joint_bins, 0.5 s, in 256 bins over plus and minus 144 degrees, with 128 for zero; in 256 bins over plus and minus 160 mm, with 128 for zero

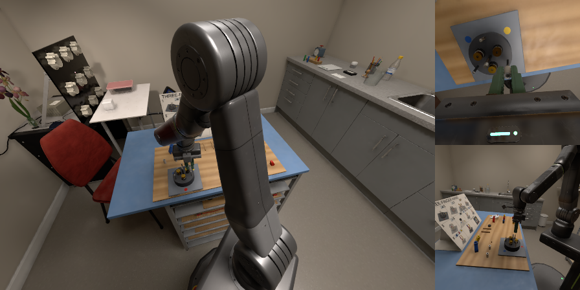R joints -76 30 100 0 50 36, 226 390 117, 0 1 -100, 64 -77 0, 12. Torso joints 468. Base. Head 31 43. Camera -100 45 675, 63 38 -68, 52 -85 0

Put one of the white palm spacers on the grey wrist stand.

128 128 128 128 128 127 0 128 128 128 128 128 128
